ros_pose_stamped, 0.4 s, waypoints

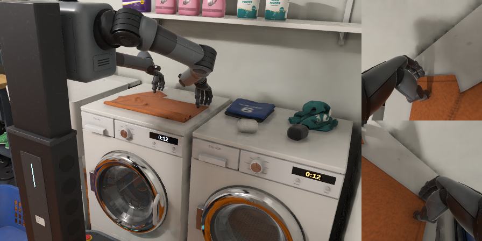R 691 -209 19, -1 1 -100, 100 1 -1, 45, tips 16 16 123, 26 77 124, 6 77 124, -15 78 121. L 775 112 24, 1 0 -100, -100 0 -1, 45, tips 17 -16 124, 26 -77 125, 6 -78 124, -15 -78 121. Base. Camera -765 -880 547, 82 44 -36, 49 -87 3
right_pose: {position: {x: 0.6907, y: -0.2090, z: 0.0189}, orientation: {x: -0.703, y: -0.711, z: -0.001, w: 0.005}}
right_gripper: {position: 0.0447}
right_thumb: {thumb_x: 0.0165, thumb_y: 0.0161, thumb_z: 0.1233}
right_index: {index_x: 0.0263, index_y: 0.0771, index_z: 0.1245}
right_middle: {middle_x: 0.0056, middle_y: 0.0775, middle_z: 0.1243}
right_ring: {ring_x: -0.0153, ring_y: 0.0777, ring_z: 0.1210}
left_pose: {position: {x: 0.7748, y: 0.1117, z: 0.0235}, orientation: {x: -0.707, y: 0.707, z: -0.002, w: 0.003}}
left_gripper: {position: 0.0447}
left_thumb: {thumb_x: 0.0166, thumb_y: -0.0162, thumb_z: 0.1236}
left_index: {index_x: 0.0263, index_y: -0.0770, index_z: 0.1248}
left_middle: {middle_x: 0.0056, middle_y: -0.0777, middle_z: 0.1245}
left_ring: {ring_x: -0.0153, ring_y: -0.0777, ring_z: 0.1211}
base: {forward: 0.0000, left: 0.0000, turn_left: 0.000}

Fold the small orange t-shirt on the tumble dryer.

right_pose: {position: {x: 0.6907, y: -0.2090, z: 0.0149}, orientation: {x: -0.703, y: -0.711, z: -0.001, w: 0.005}}
right_gripper: {position: 0.0440}
right_thumb: {thumb_x: 0.0165, thumb_y: 0.0158, thumb_z: 0.1233}
right_index: {index_x: 0.0261, index_y: 0.0776, index_z: 0.1245}
right_middle: {middle_x: 0.0056, middle_y: 0.0766, middle_z: 0.1242}
right_ring: {ring_x: -0.0149, ring_y: 0.0770, ring_z: 0.1210}
left_pose: {position: {x: 0.7748, y: 0.1117, z: 0.0195}, orientation: {x: -0.707, y: 0.707, z: 0.003, w: 0.002}}
left_gripper: {position: 0.0443}
left_thumb: {thumb_x: 0.0168, thumb_y: -0.0163, thumb_z: 0.1236}
left_index: {index_x: 0.0260, index_y: -0.0771, index_z: 0.1248}
left_middle: {middle_x: 0.0056, middle_y: -0.0772, middle_z: 0.1244}
left_ring: {ring_x: -0.0150, ring_y: -0.0774, ring_z: 0.1212}
base: {forward: 0.0003, left: 0.0000, turn_left: 0.000}
